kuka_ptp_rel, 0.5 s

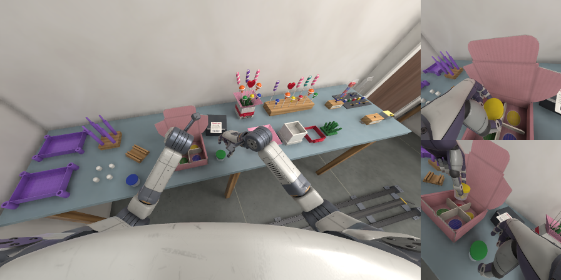R joints 17 24 -32 113 33 -70 15, 491 -67 90, -5 19 -98, 88 48 5, 46, tips 15 5 124, 15 89 125, 6 44 74, -10 40 66, -21 40 59. L joints 13 8 -30 119 -22 -101 82, 513 128 133, 30 -23 -93, -61 -80 0, 31, tips 15 -14 124, 15 -74 125, 7 -45 63, -10 -42 56, -22 -41 51. Torso joints 766. Base. Head 0 54. Camera 124 0 668, 59 0 -81, 0 -100 0

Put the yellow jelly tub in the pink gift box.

R: PTP_REL {A1 1.30, A2 -1.42, A3 -1.17, A4 -2.14, A5 0.58, A6 -1.53, A7 0.03}
L: PTP_REL {A1 3.72, A2 -5.22, A3 -1.62, A4 -10.36, A5 -4.26, A6 1.78, A7 4.88}
L: GRIP(15.4)
